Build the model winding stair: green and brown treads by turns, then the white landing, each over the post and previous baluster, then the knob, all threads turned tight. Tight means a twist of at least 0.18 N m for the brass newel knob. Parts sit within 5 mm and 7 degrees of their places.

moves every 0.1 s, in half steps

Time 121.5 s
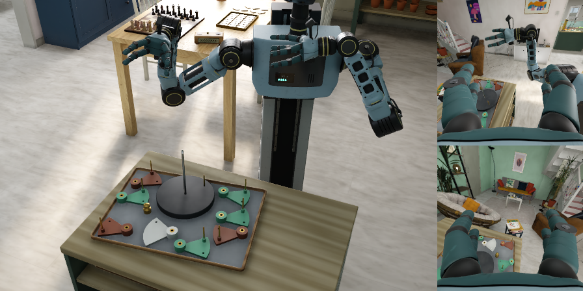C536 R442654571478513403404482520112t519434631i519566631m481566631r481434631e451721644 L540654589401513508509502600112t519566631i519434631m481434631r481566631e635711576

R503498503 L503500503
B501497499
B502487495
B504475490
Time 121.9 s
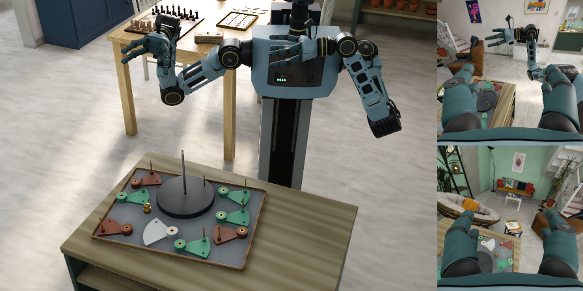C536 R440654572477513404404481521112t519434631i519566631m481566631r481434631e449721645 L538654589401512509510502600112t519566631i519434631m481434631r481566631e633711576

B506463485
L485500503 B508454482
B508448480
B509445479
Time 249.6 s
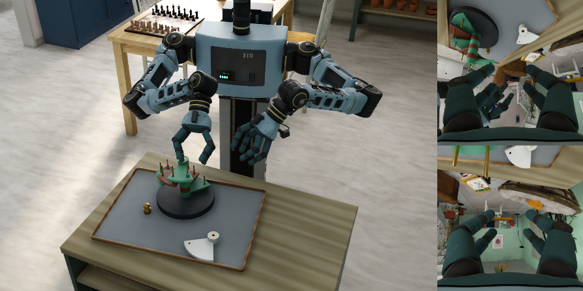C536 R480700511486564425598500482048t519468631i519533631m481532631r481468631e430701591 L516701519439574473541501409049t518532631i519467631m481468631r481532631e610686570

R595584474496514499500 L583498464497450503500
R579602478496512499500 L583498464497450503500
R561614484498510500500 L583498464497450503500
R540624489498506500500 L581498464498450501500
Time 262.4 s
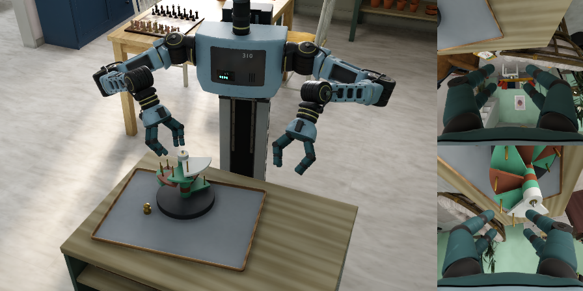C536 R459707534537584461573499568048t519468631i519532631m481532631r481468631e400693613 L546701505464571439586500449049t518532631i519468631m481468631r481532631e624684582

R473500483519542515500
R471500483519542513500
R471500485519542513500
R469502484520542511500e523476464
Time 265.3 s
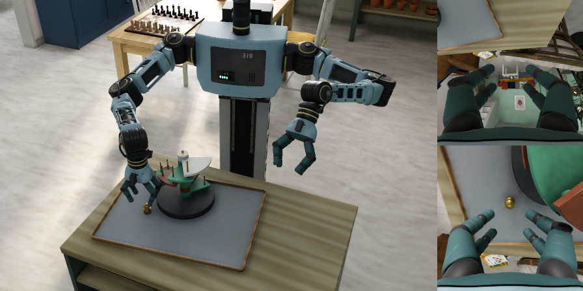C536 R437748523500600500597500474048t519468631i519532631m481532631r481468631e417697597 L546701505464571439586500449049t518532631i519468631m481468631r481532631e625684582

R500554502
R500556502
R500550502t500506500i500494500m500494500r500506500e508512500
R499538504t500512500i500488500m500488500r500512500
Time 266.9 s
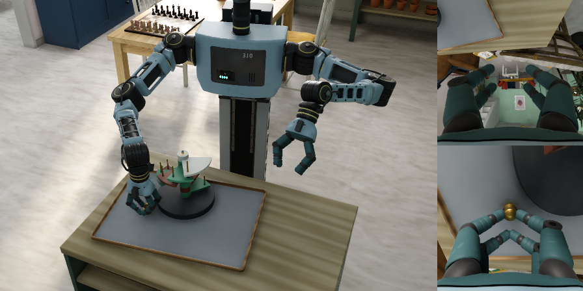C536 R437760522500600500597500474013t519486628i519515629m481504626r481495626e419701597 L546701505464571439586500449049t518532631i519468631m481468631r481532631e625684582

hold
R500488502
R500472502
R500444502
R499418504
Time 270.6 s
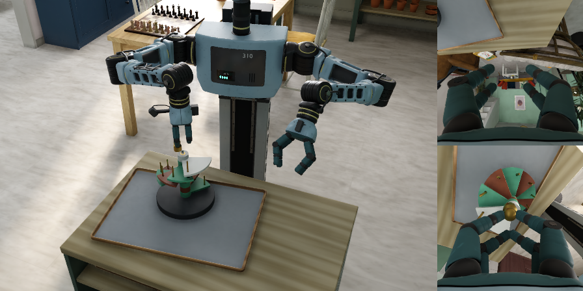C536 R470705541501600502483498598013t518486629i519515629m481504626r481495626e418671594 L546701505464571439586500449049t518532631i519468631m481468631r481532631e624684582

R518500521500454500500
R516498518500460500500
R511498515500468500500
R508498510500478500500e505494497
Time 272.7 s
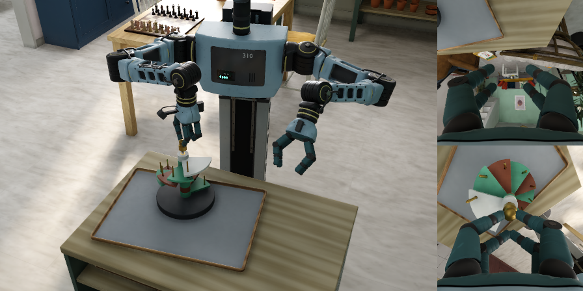C536 R473707544498600501455498589013t518486629i519515629m481504626r481495626e418668594 L546701505464571439586500449049t518532631i519468631m481468631r481532631e624684582

R499512504i499458468
R500512502i499459468
R500514502
R500514502
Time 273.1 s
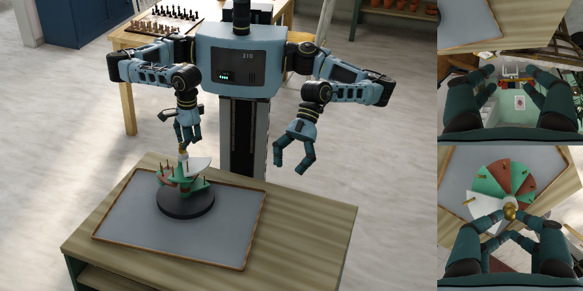C536 R473709544497600501455498589013t519485629i519514629m481504626r481495626e418669594 L546701505464571439586500449049t518532631i519468631m481468631r481532631e624684582

R499510504
R500506502
R500498502
hold
hold
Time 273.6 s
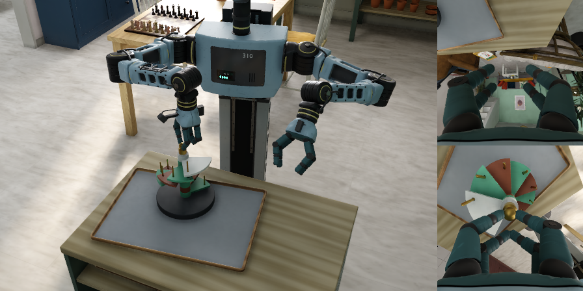C536 R472710544497600501455498589013t519485629i519515629m481504626r481495626e418669594 L546701505464571439586500449049t518532631i519468631m481468631r481532631e624684582

hold
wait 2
R500500500500514500500
R500500498500530500500
R502500492500562500500
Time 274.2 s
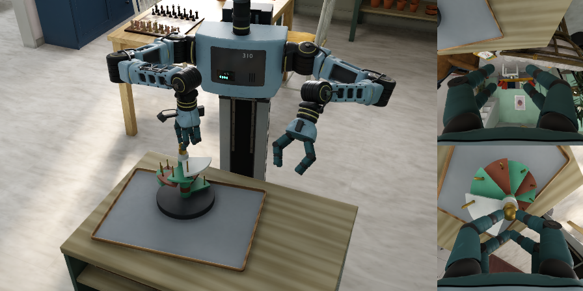C536 R473710544497600501464498593013t519485629i519515629m481504626r481495626e418669594 L546701505464571439586500449049t518532631i519468631m481468631r481532631e624684582

R501500488500590500500
R500500484500614500500e512494493
R496500483500626500500e512492493
R492500482500634500500e507492498
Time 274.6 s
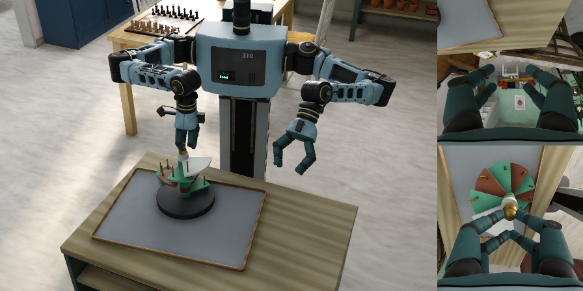C536 R473710541498600503526498597013t519485629i519514629m481504626r481495626e419668593 L546701505464571439586500449049t518532631i519468631m481468631r481532631e624684582

R488500483500636500500e502496500
R483500486500636500500e500494502
R480500489500636500500
R479500493500636500500
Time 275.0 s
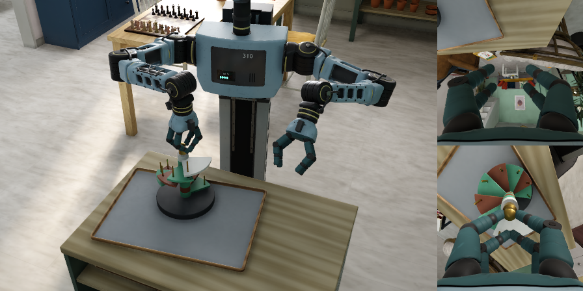C536 R471710538501600503586498551013t519485629i519515629m481504626r481495626e420667593 L546701505464571439586500449049t518532631i519468631m481468631r481532631e624684582

R476500496500636500500
R475500502498636500500
R476500506498636500500e480496516
R477500511500636500500e479492518
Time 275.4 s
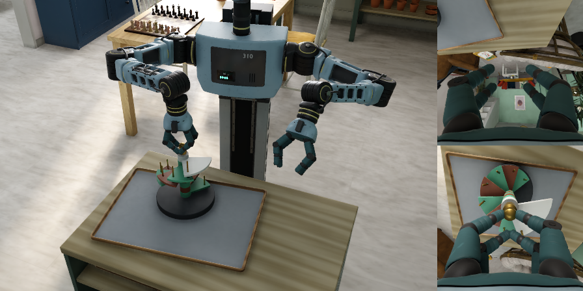C536 R467710538502600501597498476013t519485629i519515629m481504626r481495626e417667595 L546701505464571439586500449049t518532631i519468631m481468631r481532631e624684582

R478500513500636498500e479492518
R481500518500636498500e479494518
R485500521500636500500e479494520
R488500524500636500500e481492518
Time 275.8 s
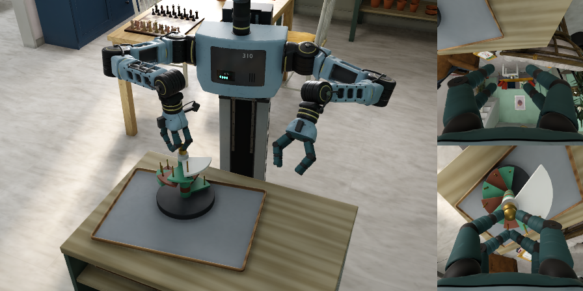C536 R464710540503600499553498415013t519485629i519515629m481504626r481495626e413666598 L546701505464571439586500449049t518532631i519468631m481468631r481532631e625684582

R492500525500636500500e484492517
R498500526500636498500e486492515
R502500527500636498500e488492514
R506500526500636498500e494490509
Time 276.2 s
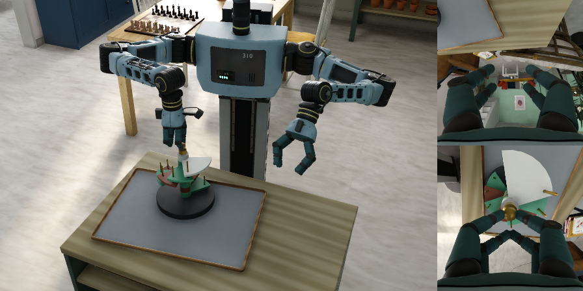C536 R464710543502600497478498402013t519485629i519515629m481504626r481495626e411664601 L546701505464571439586500449049t518532631i519468631m481468631r481532631e625684582

R509500523500636500500e501488502
R513500522500636500500e504486501
R516500518500636500500
R519500515500636500500
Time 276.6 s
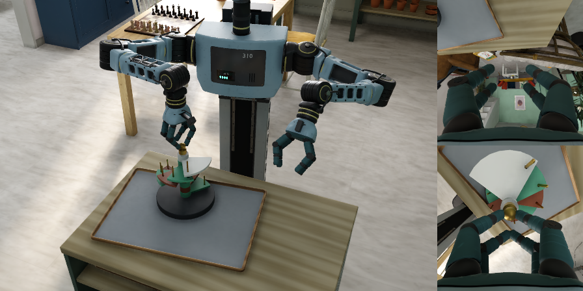C536 R466710546499600497416498445013t519485629i519515629m481504626r481495626e411662601 L546701505464571439586500449049t518532631i519468631m481468631r481532631e624684582

R520500511500636500500
R521500505500632500500e519484488
R520500503500624500500
R516500500500600500500
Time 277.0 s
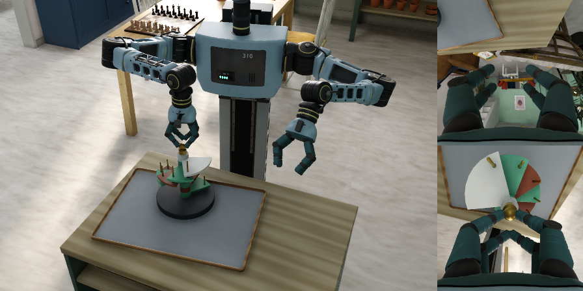C536 R469710547497600498401498515013t520485629i519515629m481504626r481495626e413660600 L546701505464571439586500449049t518532631i519468631m481468631r481532631e624684582

R510500500500572500500
R506500501500540500500
hold
hold
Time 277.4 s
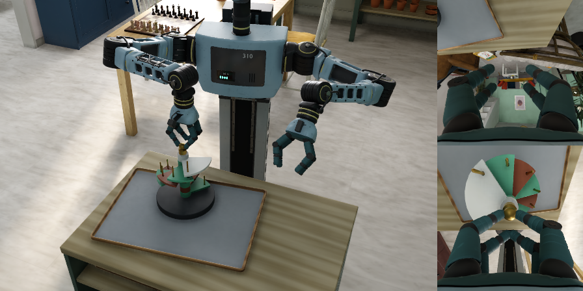C536 R470710547497600499408498538013t520485629i519515629m481504626r481495626e415659599 L546701505464571439586500449049t518532631i519468631m481468631r481532631e624684582

hold
hold
Rt499521490i500466478m500476484r500524484 L497508505500504500500
R500500502500498500500t500507497i500487494m500491495r500509495 L492522508500508500500
Rt500499500i500501500m500501500r500499500 L482548514500518500500
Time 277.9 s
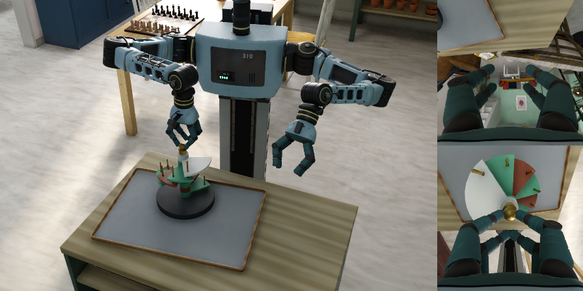C536 R470710547497600499408498538015t519484629i519515629m481505626r481494626e415659599 L545704505462571440584500446049t518532631i519468631m481468631r481532631e625685583

Rt500497500i500503500m500503500r500497500 L473570518500526500500
Rt500497500i500503500m500503500r500497500 L464594522500534500500
R500500502500498500500 L459608525500540500500
R497500503500486500500 L456612528500544500500
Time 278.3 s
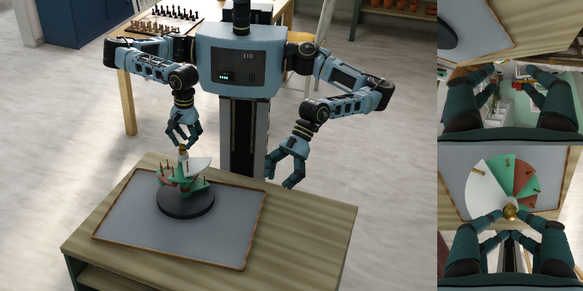C536 R470711547497600499407497537021t519481629i519519629m481508626r481491626e415659599 L539719509452571449573500431049t518532631i519468631m481468631r481532631e625689584

R495500505500470500500t500501500 L453604532500546502500
R488500505500436500500t500501500 L451584531500546502500
R483500504500406500500t500499501i500501501m500508503r500493503e486508509 L451560533500548502500
R479500503500380500500t499497501i500502501m500510503r500491503e483512510 L451534531498548500500
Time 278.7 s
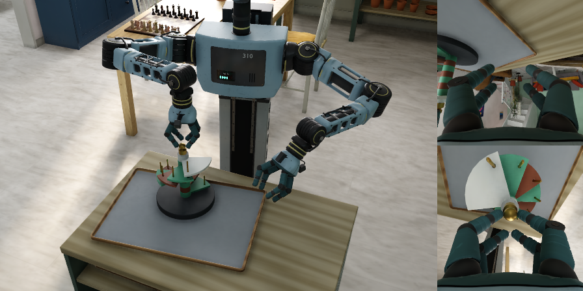C536 R468711547498600498400498501022t519481630i519519630m481511628r481488627e413660600 L531732514439571464552500414049t518532631i519468631m481468631r481532631e623694583

R476500498500368498500e483514510 L451516533498548500500
R479498495500362498500i500502501m500507502r500493502e488516505 L451504531500548500500
R480498491500360500500t500498501i500502501m500505502r500495502e491516504 L451500531500548500500
R482500488500358500500m500504502r500496502e496514499 L451498531500548500500
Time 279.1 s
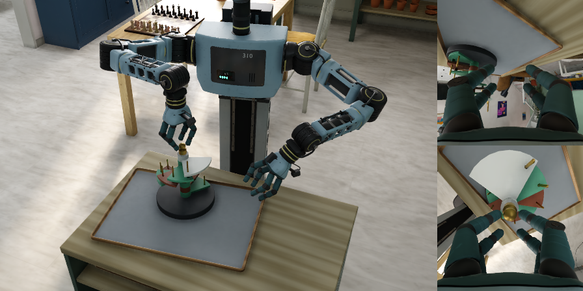C536 R465711546500600497428498430027t519478631i519521631m481520630r481480630e411662601 L523734519432571481527500404049t518532631i519468631m481468631r481532631e619696580

R485500484500358500500m500503501r500497501 L451500531500548500500
R490498481500358500500 L451504531500548500500
R495500480500358502500i500501500 L451514531500548500500
R501500480500358502500m500501500e516508483 L451536531500548500500
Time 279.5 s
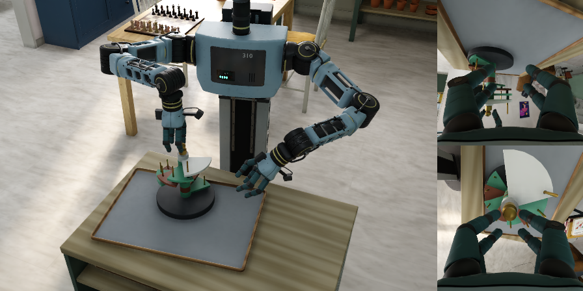C536 R463711543502600498490498400028t519478631i519522631m481522631r481478631e411665600 L516735523430571498503500400049t518532631i519468631m481468631r481532631e612699575

R505500481500358502500 L451560531500548500500e441528473
R509498482500358502500 L456578530500544500500
R512498482500358502500 L463584526500538500500
R515498487500358502500 L472572520500528500500
